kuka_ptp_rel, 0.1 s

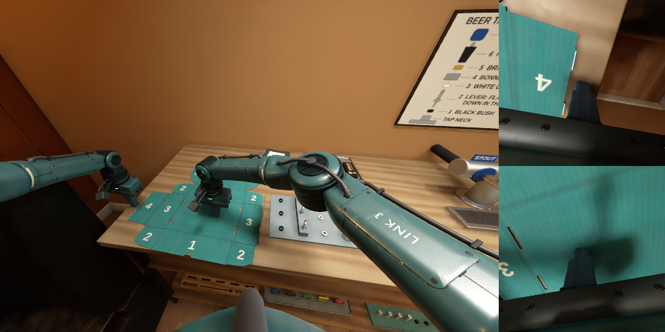R joints 86 -18 -116 44 106 -69 72, 500 121 15, 1 2 -100, 21 98 2, 0. L joints 90 48 -120 55 109 -65 -7, 551 450 12, 2 -1 -100, 17 99 0, 0. Torso joints 370. Base. Camera 114 -1 514, 81 0 -59, 0 -100 0

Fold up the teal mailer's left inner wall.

R: PTP_REL {A1 -0.33, A2 -0.09, A3 -0.04, A4 -0.36, A5 -0.10, A6 0.10, A7 -0.20}
R: GRIP(0.2)
L: PTP_REL {A1 0.25, A2 -0.07, A3 -0.01, A4 0.74, A5 -0.34, A6 -0.03, A7 0.85}
